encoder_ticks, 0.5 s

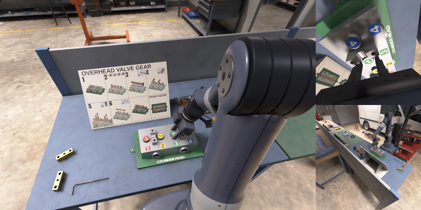R joints 17 20 113 28 53 65, 386 -12 88, 7 37 -92, -98 19 0, 35. Torso joints 499. Base. Head -11 46. Camera 20 137 666, 68 -14 -72, -20 -98 0
2243,2280,3330,2370,2652,2789,35,499,0,0,2048,1918,2570

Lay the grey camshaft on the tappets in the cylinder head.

2245,2247,3315,2355,2695,2815,35,499,0,0,2048,1918,2570
